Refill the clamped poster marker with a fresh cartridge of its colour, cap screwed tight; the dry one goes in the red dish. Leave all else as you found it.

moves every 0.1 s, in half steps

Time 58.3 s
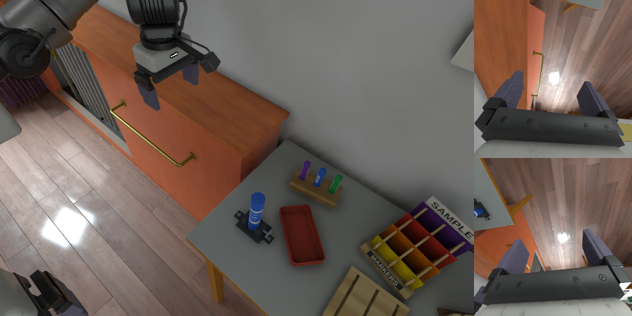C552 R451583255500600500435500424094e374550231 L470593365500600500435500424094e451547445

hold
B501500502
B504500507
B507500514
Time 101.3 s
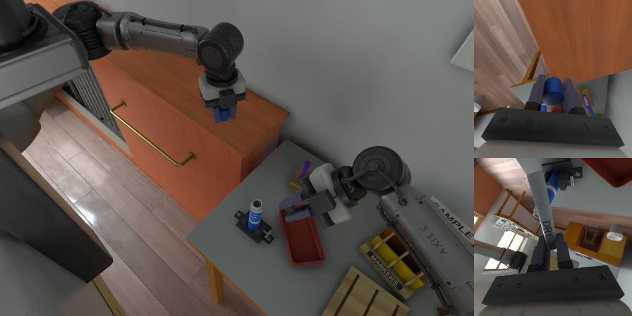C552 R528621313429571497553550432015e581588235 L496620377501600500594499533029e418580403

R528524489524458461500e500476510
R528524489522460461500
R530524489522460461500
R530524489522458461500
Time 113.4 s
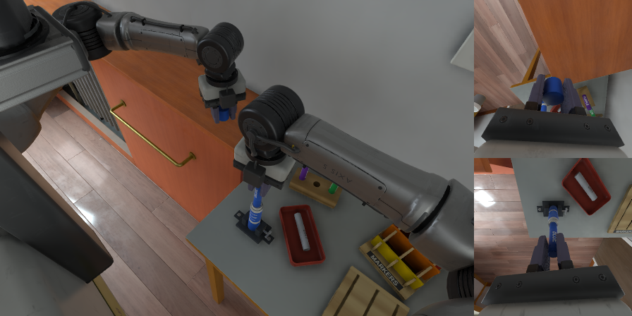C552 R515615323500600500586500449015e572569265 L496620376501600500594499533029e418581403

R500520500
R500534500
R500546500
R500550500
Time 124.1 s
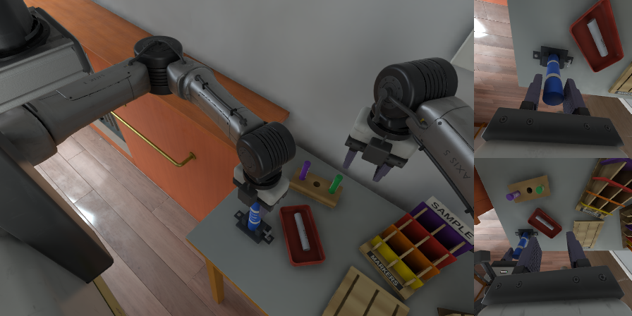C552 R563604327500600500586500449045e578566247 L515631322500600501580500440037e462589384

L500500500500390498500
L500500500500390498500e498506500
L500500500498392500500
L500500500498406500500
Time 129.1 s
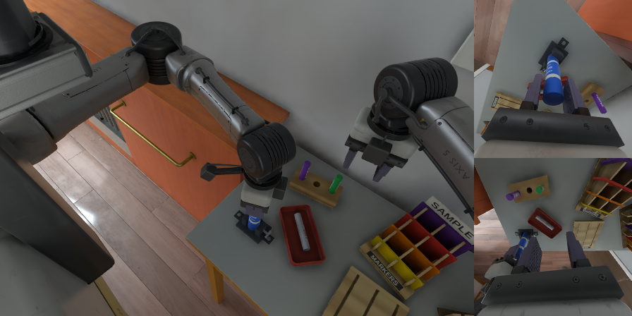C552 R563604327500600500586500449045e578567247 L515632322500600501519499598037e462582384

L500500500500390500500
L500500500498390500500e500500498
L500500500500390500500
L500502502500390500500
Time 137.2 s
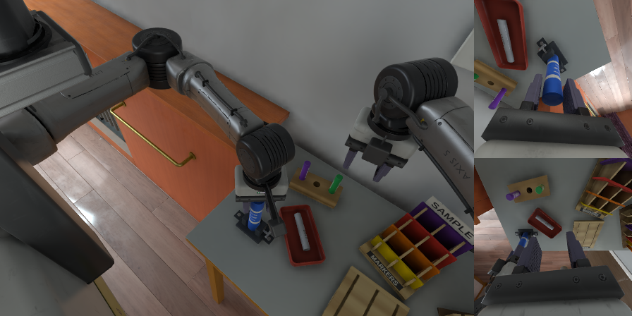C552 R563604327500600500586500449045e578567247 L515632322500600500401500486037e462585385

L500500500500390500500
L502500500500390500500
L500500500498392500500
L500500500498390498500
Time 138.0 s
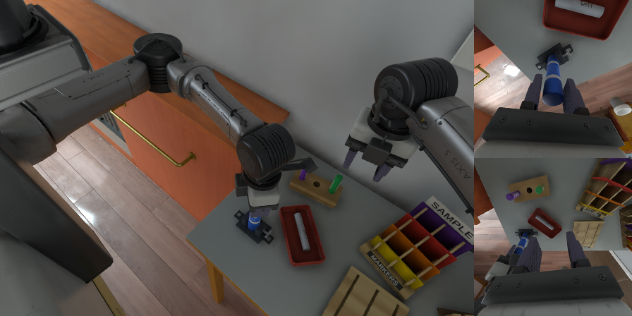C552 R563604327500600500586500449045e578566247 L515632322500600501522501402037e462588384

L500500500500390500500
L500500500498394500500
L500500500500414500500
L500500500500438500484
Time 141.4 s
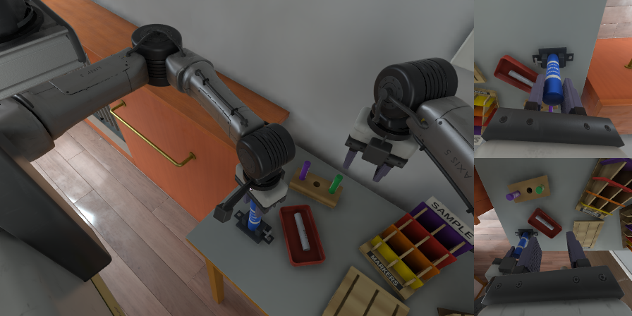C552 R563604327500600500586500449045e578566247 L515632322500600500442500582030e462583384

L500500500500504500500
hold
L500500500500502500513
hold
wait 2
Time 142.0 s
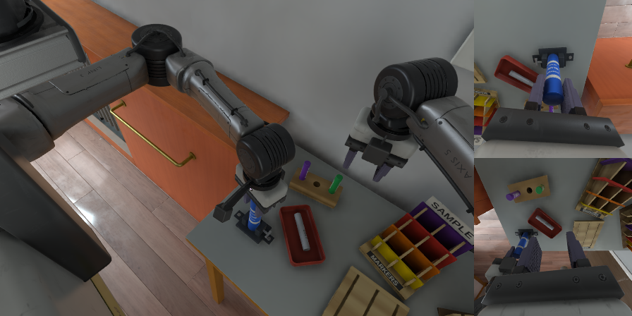C552 R563604327500600500586500449045e578566247 L515632322501600500443500582034e462583384

hold
hold
L500498500500500500528
L500490500500498500500
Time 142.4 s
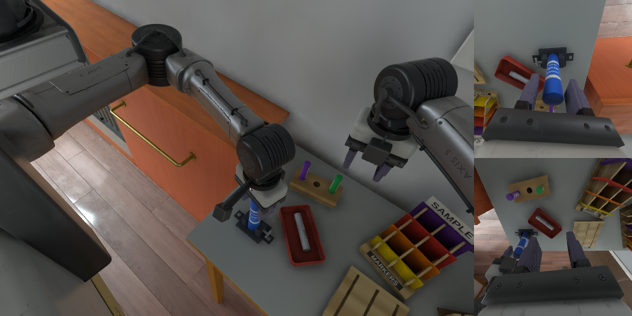C552 R563604327500600500586500449045e578566247 L515632322500600500443500582051e462583384

L500480500500494500500
L500462500500488500500
L500444500500484500500
L500436500500482500500
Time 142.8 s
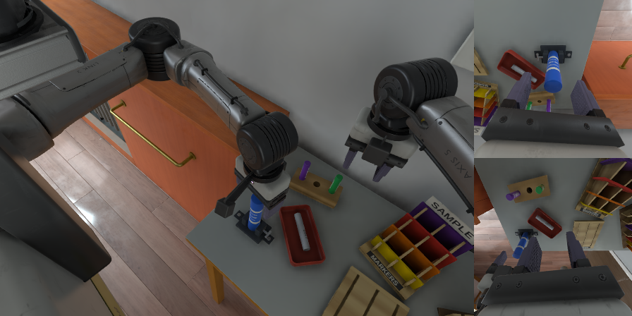C552 R563604327500600500586500449045e578566247 L515624322501600500437500577070e462579385

L500440500500480500500
L500456500500484500500
L500472500500492500500
L500488500
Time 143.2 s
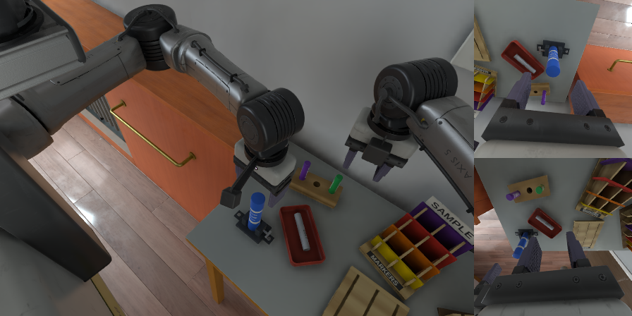C552 R563604327500600500586500449045e578566247 L515614322501600501428500570070e462573384

hold
hold
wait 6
L500498500
hold
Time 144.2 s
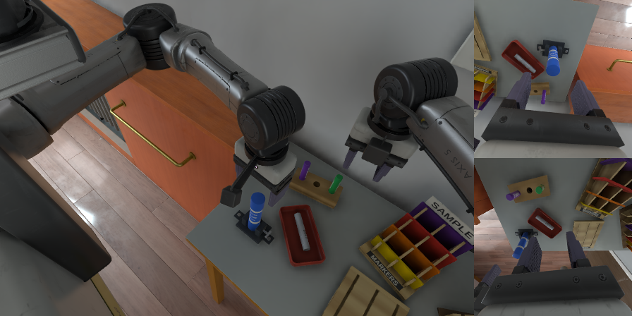C552 R563604327500600500586500449045e578566247 L515614322501600501428500570070e462573384

hold
hold
hold
hold
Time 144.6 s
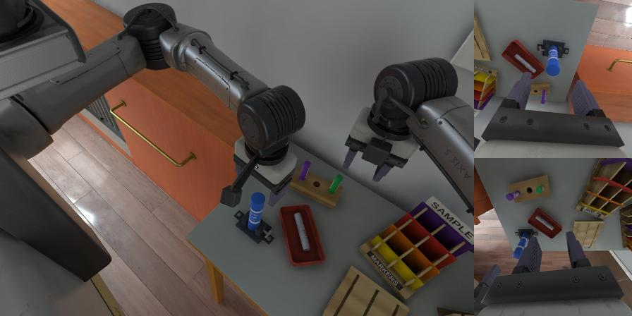C552 R563604327500600500586500449045e578566247 L515614322501600501428500570070e462573384

hold
hold
hold
hold
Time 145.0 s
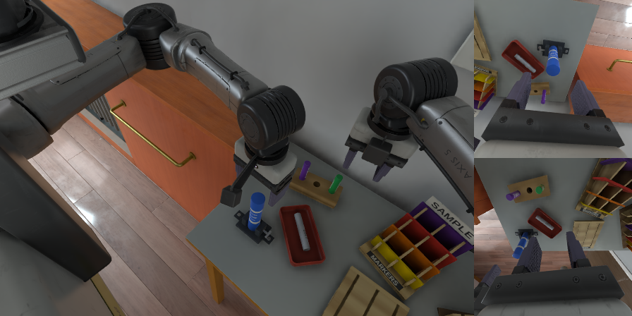C552 R563604327500600500586500449045e578566247 L515614322501600501428500570070e462573384

done
